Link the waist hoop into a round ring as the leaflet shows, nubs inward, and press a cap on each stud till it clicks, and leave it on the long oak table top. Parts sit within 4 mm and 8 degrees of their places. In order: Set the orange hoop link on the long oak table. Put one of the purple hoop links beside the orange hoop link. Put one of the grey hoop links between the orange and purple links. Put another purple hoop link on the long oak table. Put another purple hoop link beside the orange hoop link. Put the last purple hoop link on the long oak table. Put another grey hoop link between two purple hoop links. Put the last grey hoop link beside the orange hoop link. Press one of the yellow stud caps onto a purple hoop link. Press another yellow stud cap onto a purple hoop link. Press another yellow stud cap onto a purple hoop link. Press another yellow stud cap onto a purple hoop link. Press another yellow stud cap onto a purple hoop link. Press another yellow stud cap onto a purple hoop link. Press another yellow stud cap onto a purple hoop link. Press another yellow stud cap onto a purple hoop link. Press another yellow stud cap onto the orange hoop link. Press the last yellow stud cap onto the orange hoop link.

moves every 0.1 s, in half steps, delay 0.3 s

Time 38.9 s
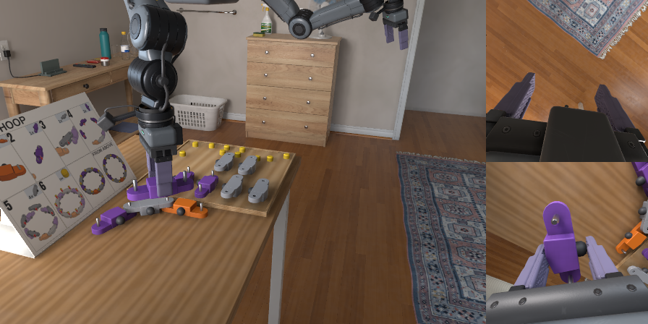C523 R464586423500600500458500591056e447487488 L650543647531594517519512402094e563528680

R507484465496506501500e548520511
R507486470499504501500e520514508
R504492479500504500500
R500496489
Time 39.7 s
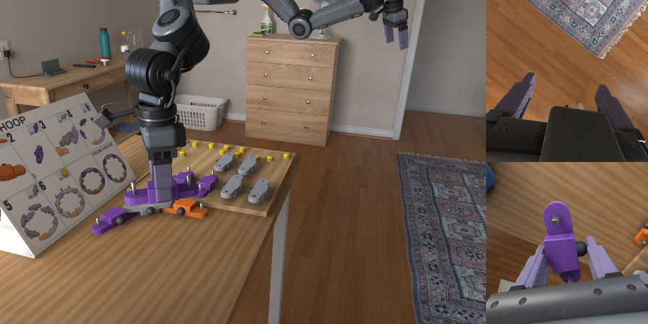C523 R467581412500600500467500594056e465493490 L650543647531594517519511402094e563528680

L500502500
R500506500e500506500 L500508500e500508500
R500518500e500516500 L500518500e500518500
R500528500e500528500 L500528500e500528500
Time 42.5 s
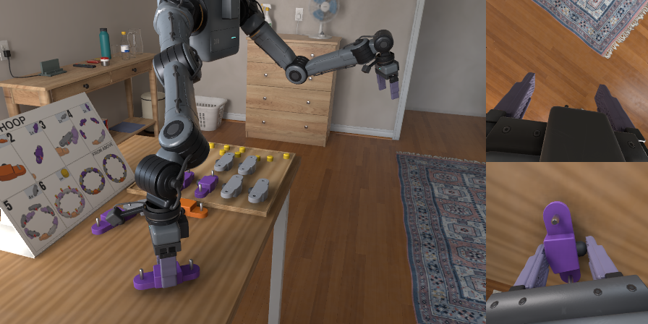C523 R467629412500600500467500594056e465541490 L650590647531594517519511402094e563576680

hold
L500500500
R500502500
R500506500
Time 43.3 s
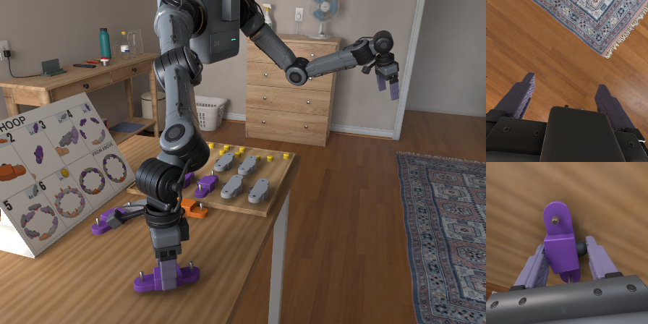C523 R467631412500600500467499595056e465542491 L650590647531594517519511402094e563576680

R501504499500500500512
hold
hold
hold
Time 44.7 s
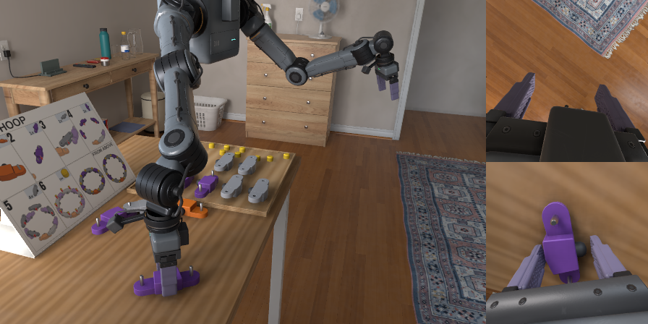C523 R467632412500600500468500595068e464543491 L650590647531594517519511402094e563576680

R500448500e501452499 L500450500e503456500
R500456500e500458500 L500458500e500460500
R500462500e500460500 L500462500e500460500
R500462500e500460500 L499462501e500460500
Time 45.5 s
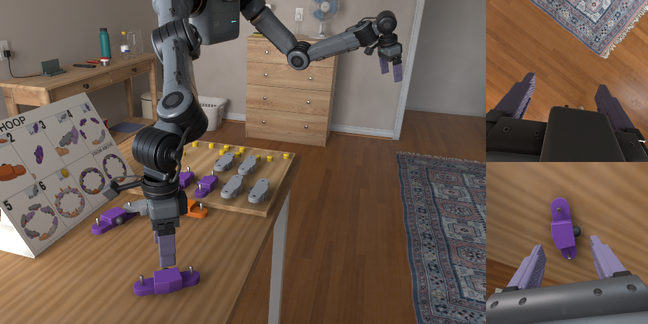C523 R467612412500600500468500595068e464522490 L650571647531594517519511402094e563556680

hold
hold
hold
hold
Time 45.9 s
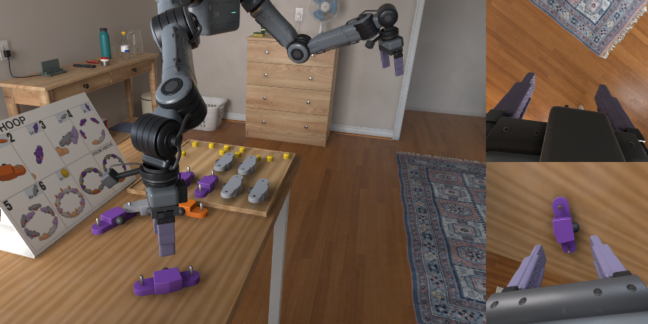C523 R467609412500600500468500595068e464519491 L650567647531594517519511402094e563552680

R498506523499496499500e477464486
R499510550500488500500e436428474
R508504566501482501500e401430476
R511504575501478501500e394452492
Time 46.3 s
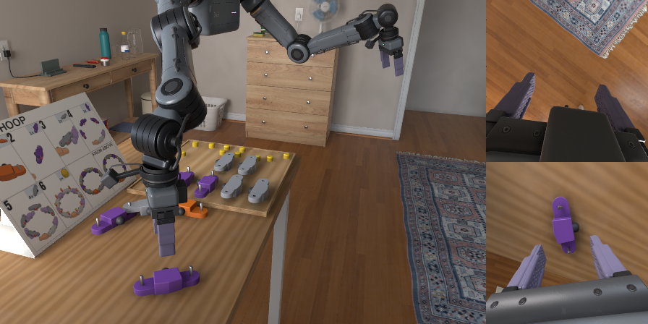C523 R467610414500600500467500594068e462516490 L650567647531594517519511402094e563552680

R511504583500476500500e398466502
R513508599501474499500
R512510612501472499500
R510514619501470499500
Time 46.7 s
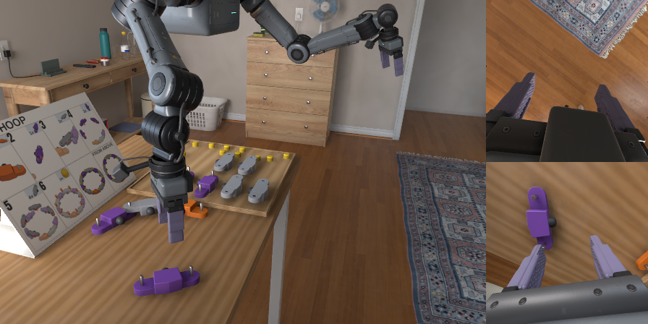C523 R468611427499600500454500589068e445506487 L650567647531594517518511402094e563552680

R512516623501468499500
R512516623503468500500
R512512623503468500500
R512508623501468499500
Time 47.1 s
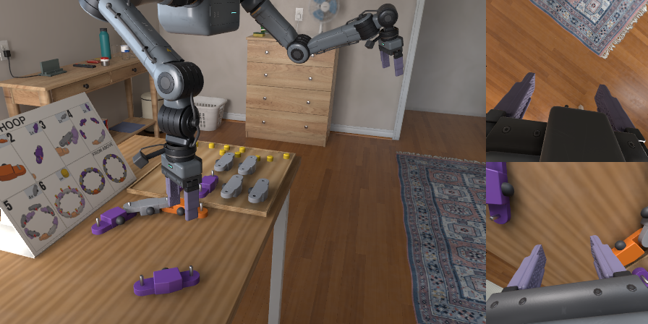C523 R471613452500600499436501577068e427500490 L650567647531594517518511402094e563552680

R510504621500468500500
R510502621501468501500
R513502616503470500500
R510502607501472499500
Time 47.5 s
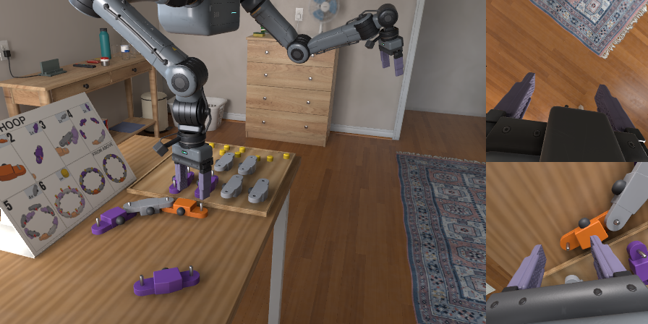C523 R474615479500600499419500558068e419497492 L650567647531594517518511402094e563552680

R509506595500476500500
R505516575501480501500
R505522555501484501500
R503518537500490500500
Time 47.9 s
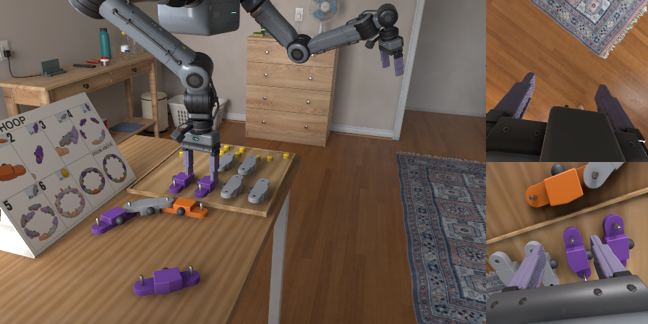C523 R476616506500600499407500537068e421499491 L650567647531594517519511402094e563552680

R503512523501494499500
R500506508
R500502500500500500500
hold
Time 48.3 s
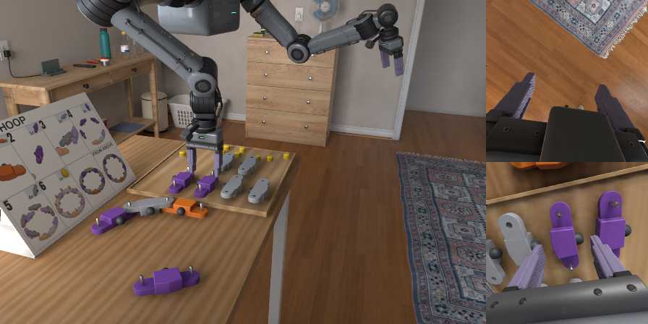C523 R477620515500600500404500529068e425502490 L650567647531594517519511402094e563552680

R500500500
R500504500
R500516500
R501530501
R500536503
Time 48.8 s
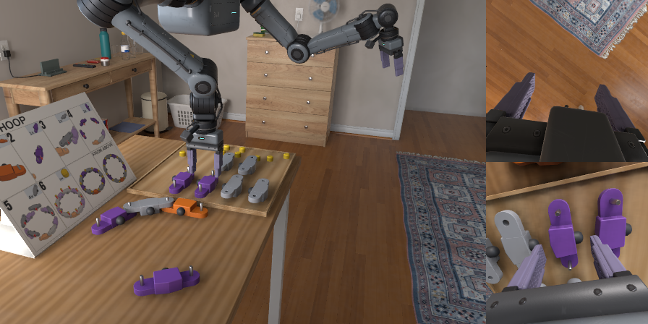C523 R477620515500600500404500528068e426503490 L650567647531594517519511402094e563552680

R500536500e524512495
R500528500
R501516499
R497508500
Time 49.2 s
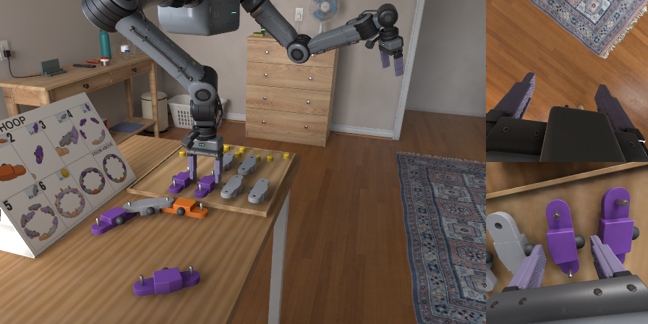C523 R477626516500600500404500528068e429505490 L650567647531594517519511402094e563552680

hold
hold
R500500500500500500460
R500500500500500500460
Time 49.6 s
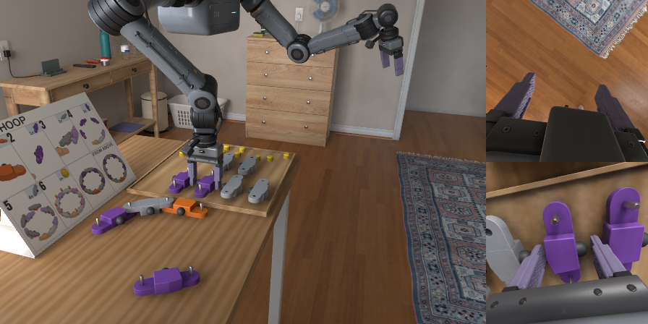C523 R477630515500600500404500528068e432507489 L650567647531594517519511402094e563552680

R500500500500500500460
hold
R500500500500500500460
R500500500500500500490
R500500500500500500490
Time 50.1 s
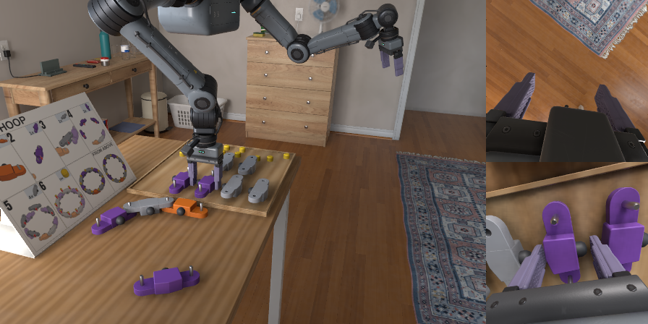C523 R477630515500600500404500528059e432507489 L650567647531594517519511402094e563552680

R500500500500500500490
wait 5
R500484500
R500468500
R501456499
R503450494
R505456477500498500500
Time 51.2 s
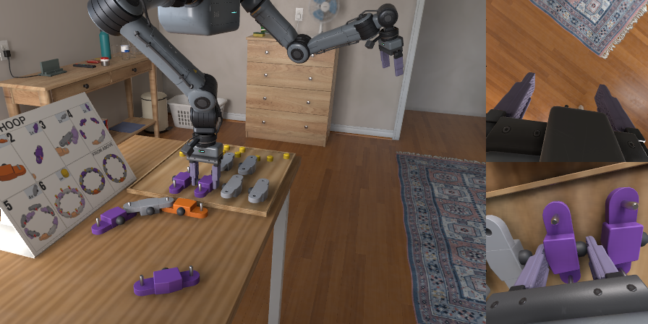C523 R477628516500600500404500528056e430505489 L650567647531594517519511402094e563552680

R511470455500494500500
R516482429500490500500
R521488409500488500500
R522494396500486500500
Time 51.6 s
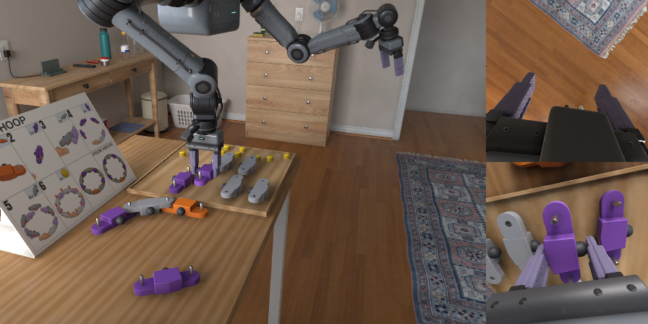C523 R478619512500600500404500527056e425501490 L650567647531594517518511402094e563552680

R525498388500486500500
R526500384500486500500
R525500385497486500500
R525500385497484500500
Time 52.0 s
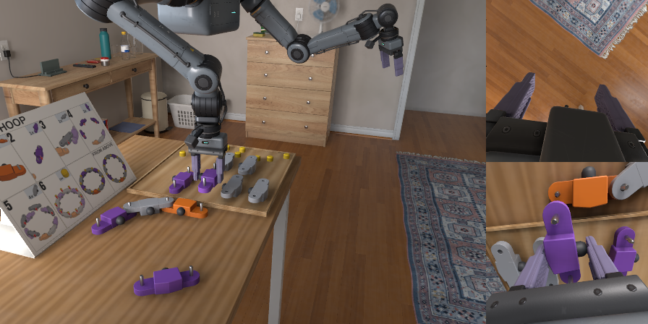C523 R482617494500600500402500519056e425500490 L650567647531594517519511402094e563552680

R525500388500486500500
R524504401500488500500e559510491
R518512418497490500500e556510493
R513516438497492500500e548516496
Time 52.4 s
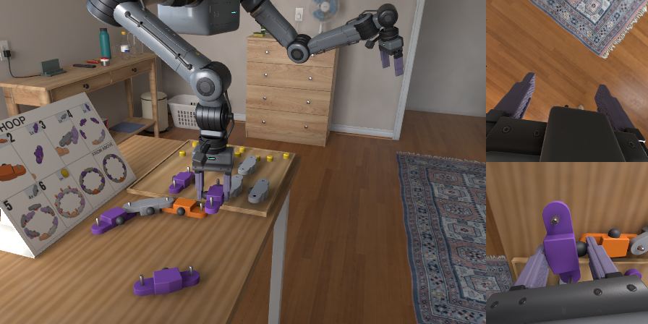C523 R487617469500600500400500507056e432502488 L650567647531594517519511402094e563552680

R505522460499494501500e535520501
R504536482e531522502
R503548494
R500542500
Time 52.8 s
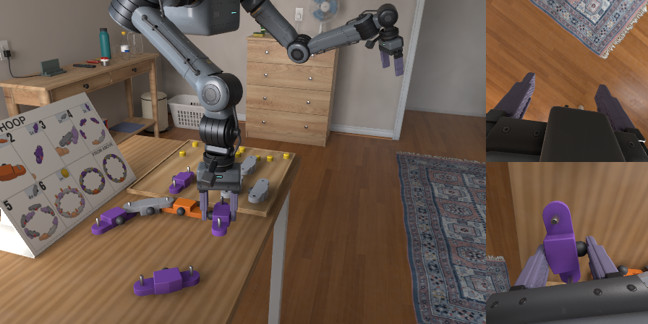C523 R492619450500600500400500499056e445506487 L650567647531594517519511402094e563552680

R499528501
R499512499
hold
hold
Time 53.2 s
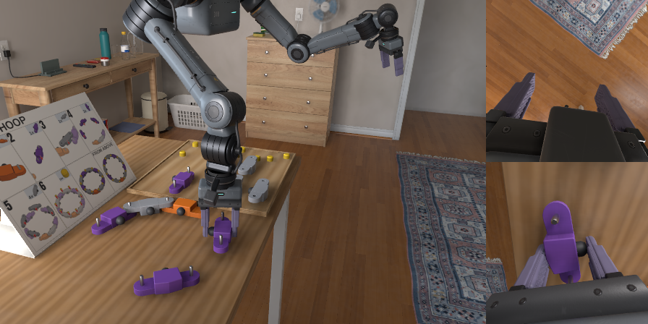C523 R492629448499600500400499498056e451512488 L650567647531594517519511402094e563552680

hold
R500504500
R500510500
R500510500
R500508500
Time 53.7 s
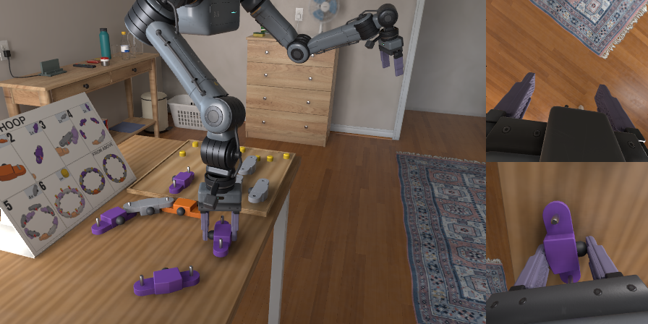C523 R492630448500600500400500498056e451512488 L650567647531594517519511402094e563552680

R500506500
R500506500501500499512
hold
hold
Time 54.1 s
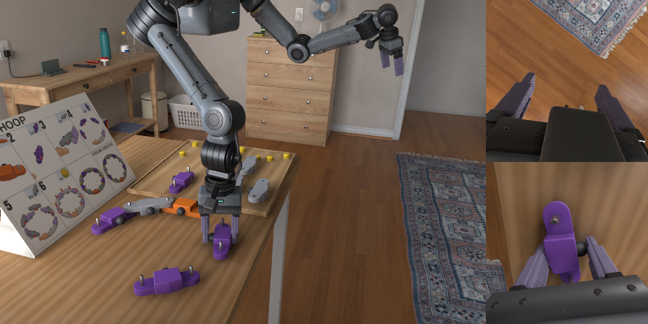C523 R492632448499600500400499498056e453513488 L650567647531594517519511402094e563552680

hold
hold
hold
R500482500
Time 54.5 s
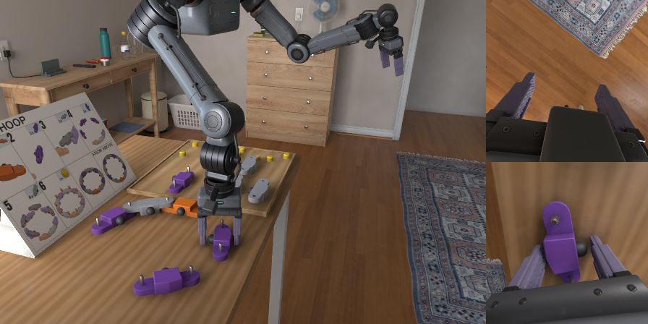C523 R492633448500600500400500498068e453514488 L650567647531594517519511402094e563552680

R501462501
R500446500
R497440503
R488452521500502500500
R478468546500506500500
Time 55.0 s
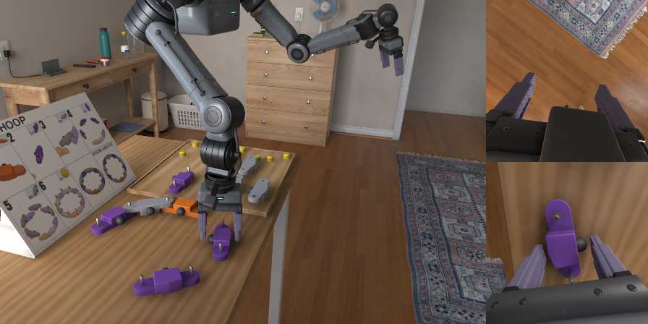C523 R492627448500600500400500498068e449509487 L650567647531594517519511402094e563552680

R466482573501508501500
R458492590501510501500
R452498604500512500500
R447500613500514500500
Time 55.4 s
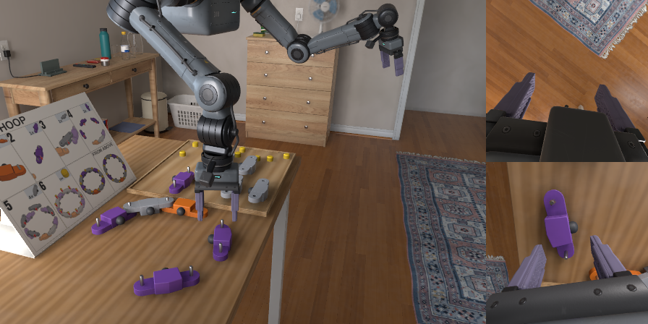C523 R489617455500600500400500501068e436503488 L650567647531594517518511402094e563552680

R444500615501514499500
R447500615501514499500
R447500615501514501500
R449500613501514501500
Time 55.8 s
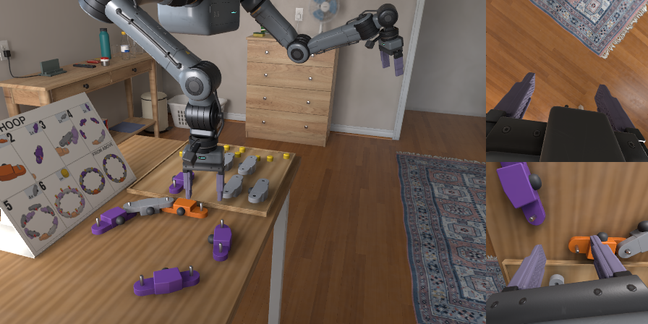C523 R479617475500600499400500509068e425500490 L650567647531594517518511402094e563552680

R451502605501512499500e465492516 Le501500501
R456504594501510499500
R466510576500510500500
R473516557501508501500
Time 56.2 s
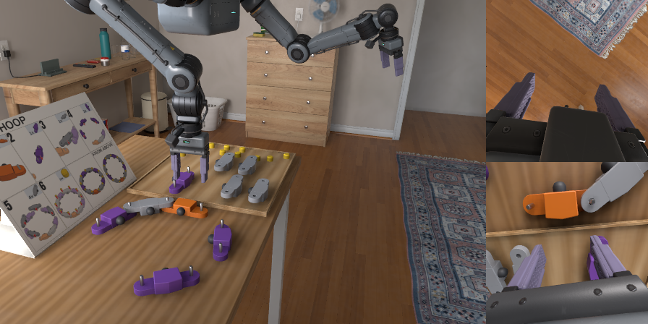C523 R466617504500600500402500521068e412495495 L650567647531594517519511402094e563552680

R484516537
R488512521500502500500
R495506511
hold
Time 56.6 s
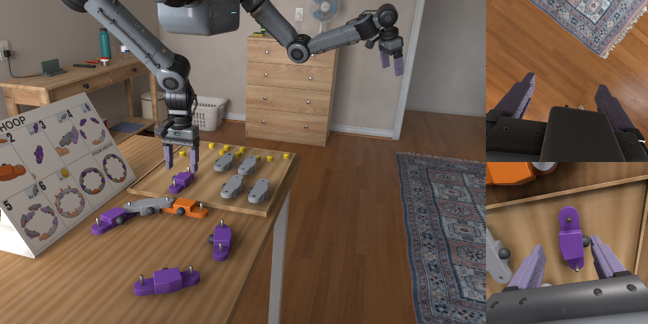C523 R459619519500600500404500528068e412495495 L650567647531594517519511402094e563552681

hold
hold
R501514499
R501530499
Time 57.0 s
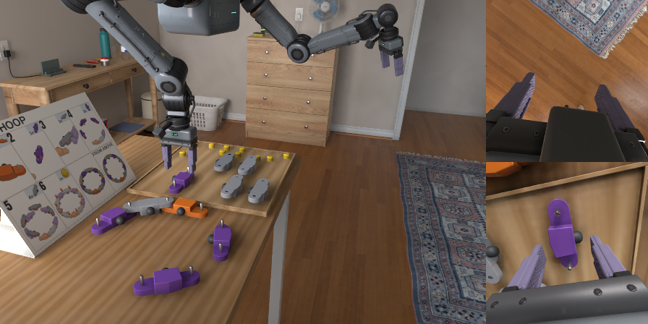C523 R458620521500600500404500529068e412496495 L650567647531594517519511402094e563552681

R500536500
R500536500
R499530499
R500520500
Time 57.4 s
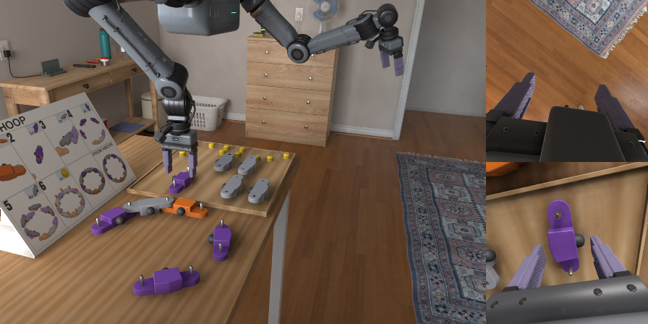C523 R458625521500600500404500529068e415497494 L650567647531594517519511402094e563552681

R500510500
hold
R500500500
R500500500500498500460
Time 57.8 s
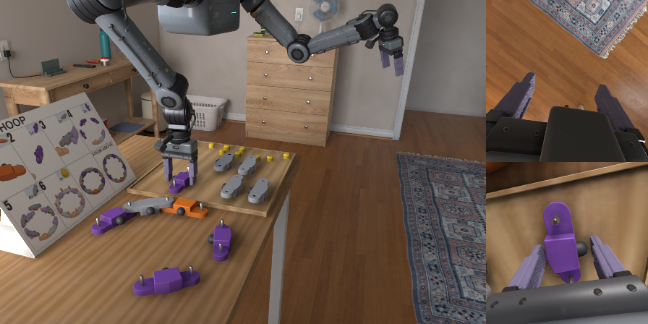C523 R458630521500600500404500528068e419501492 L650567647531594517519511402094e563552681

R500500500500498500460
R500500500500500500460
hold
R500500500500500500460
R500500500500500500490
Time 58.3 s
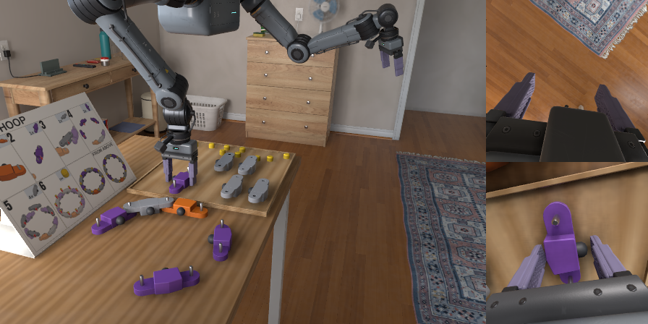C523 R458631521500600500404500528062e420501492 L650567647531594517519511402094e563552681

R500500500500500500490
R500500500500500500490
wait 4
R500484500
R500468500
R500456500
R499450496500502500500
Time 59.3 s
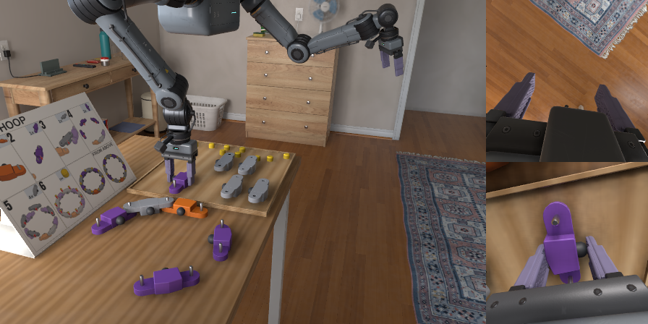C523 R458631521500600500404500528056e420501492 L650567647531594517519511402094e563552681

R493456479500514500500
R485470458500528500500
R478482437500542500500e458478523
R473490418500552500500e459484525
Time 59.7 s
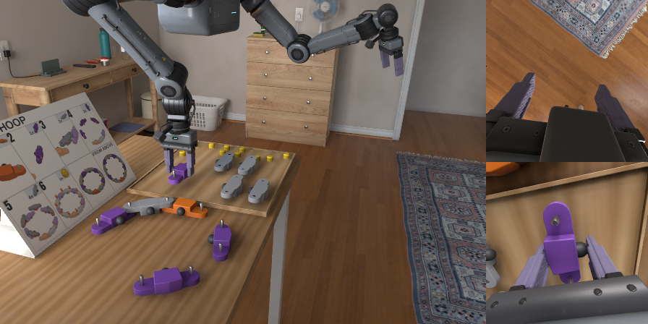C523 R458620520500600500405500530056e411494496 L650567647531594517518511402094e563552681

R469494406500562500500
R466498397500566500500
R466500394500568500500
R466500394500568500500
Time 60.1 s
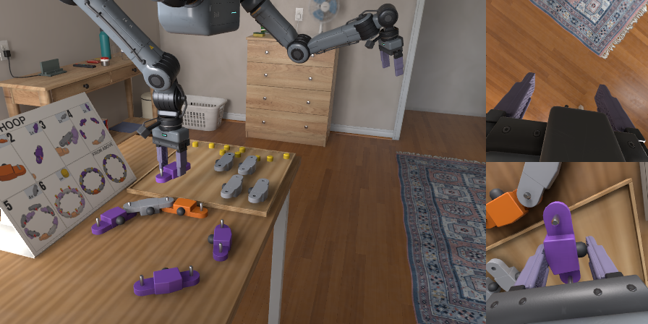C523 R453617505500600500421500561056e403490501 L650567647531594517518511402094e563552681

R466498394500568500500e500508500
R464498396499568501500e503512497
R464500396499568501500e513514490
R464500396499568501500e524516484
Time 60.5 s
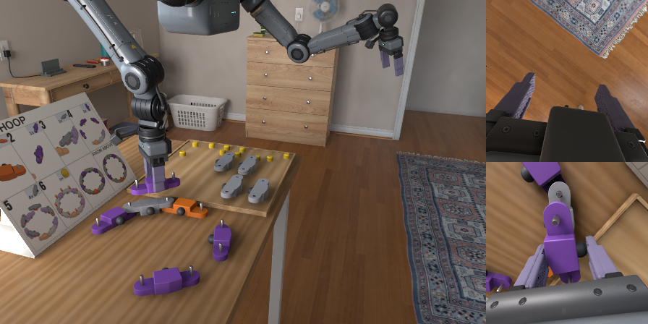C523 R445617481500600501462500593056e402490502 L650567647531594517519511402094e563552681

R466498394499568499500
R464498396499568499500
R463500397499566501500
R466502397499566501500
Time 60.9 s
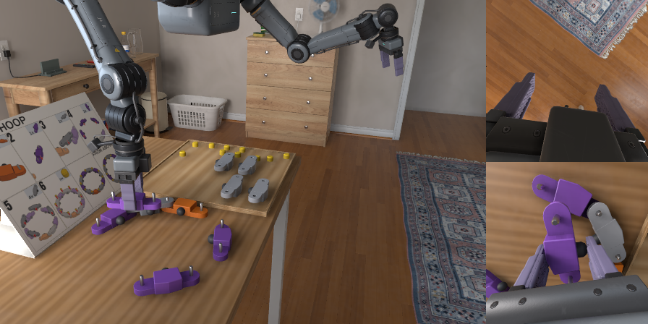C523 R437617458500600500515500599056e406493498 L650567647531594517519511402094e563552681

R469508409499560501500
R473512421499550501500
R482514444499536501500
R488518463499524501500
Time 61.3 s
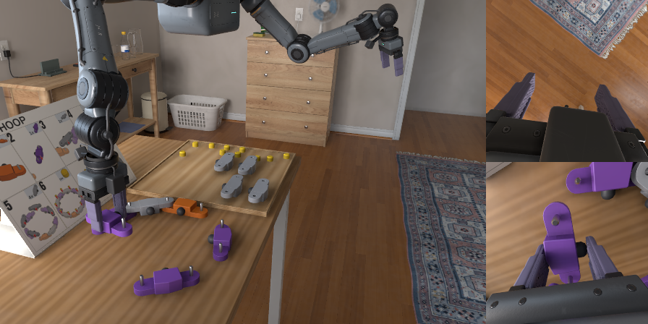C523 R429617436500600501562499579056e420500492 L650567647531594517519511402094e563552681

R491536480497512500500
R496550493
R499544501
R501528501
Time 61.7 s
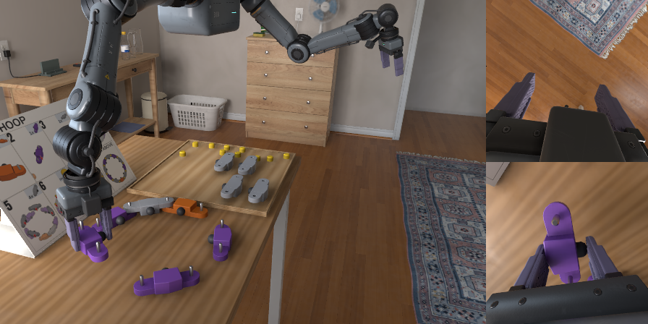C523 R426620425500600501579500562056e429506490 L650567647531594517519511402094e563552681

R499512499
hold
hold
hold
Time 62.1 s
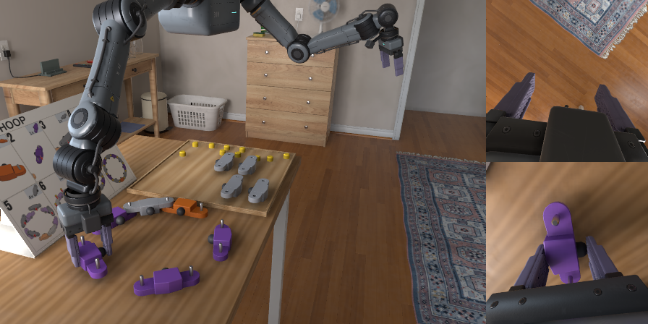C523 R425629425500600500580500561056e433514490 L650567647531594517519511402094e563552681

R500504500
R500510500
R501512501
R501510501
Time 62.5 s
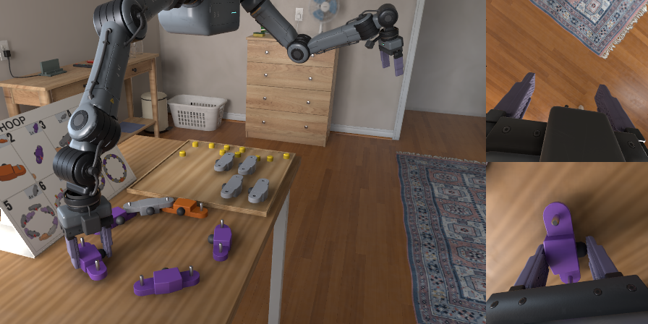C523 R425630424500600500579500561056e433515490 L650567647531594517519511402094e563552681

R500506497
R500504497500500500512
hold
hold
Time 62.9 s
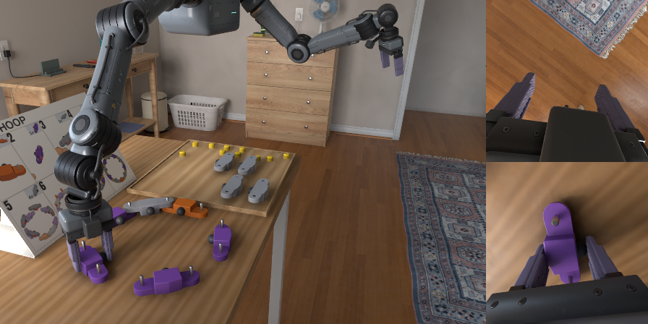C523 R425632425500600500579500561056e434517491 L650567647531594517519511402094e563552681

hold
hold
hold
R500482500
